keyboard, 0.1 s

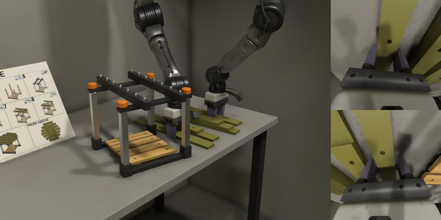R 38 562 1290, 0 100 0, -67 0 -74, 52. L 204 561 1464, 0 100 0, -68 0 -73, 41. Base. Camera 1317, 0 35 94, 100 1 0

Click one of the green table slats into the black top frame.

L> x9
